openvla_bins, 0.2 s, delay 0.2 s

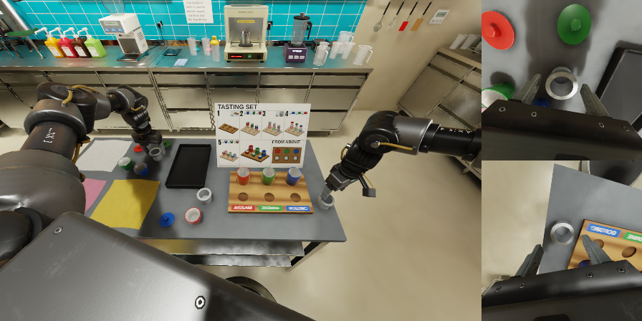R 343 115 624, 0 66 75, -90 32 -28, 76. L -426 -46 838, 1 66 75, 100 4 -5, 77. Base. Head 20 49. Camera 653, 0 -66 -75

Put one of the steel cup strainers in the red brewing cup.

128 128 128 128 128 128 177 128 128 128 128 128 128 164 128 128 128 128 128
